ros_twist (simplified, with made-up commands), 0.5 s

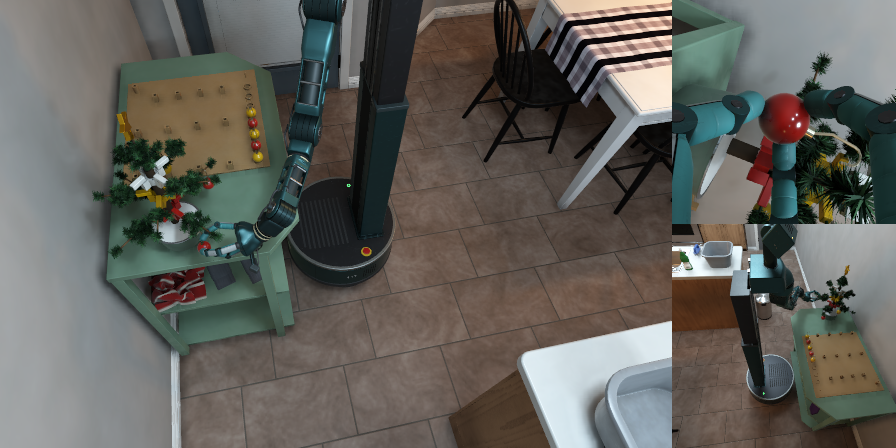R 501 454 941, 99 1 -12, 12 -12 99, 33, tips 0 -25 152, 22 12 152, -22 13 152. Base. Camera 288 1121 2048, -12 -52 -85, -98 20 2

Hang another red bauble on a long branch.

twist: {linear: {x: -0.012, y: -0.013, z: -0.001}, angular: {x: 0.00, y: 0.00, z: 0.02}}
gripper: {position: 0.019}
thumb: {thumb_x: 0.000, thumb_y: 0.000, thumb_z: 0.000}
index: {index_x: 0.000, index_y: 0.000, index_z: 0.000}
middle: {middle_x: 0.000, middle_y: 0.000, middle_z: 0.000}
cmd_vel: {linear: {x: 0.000, y: 0.000}, angular: {z: 0.000}}
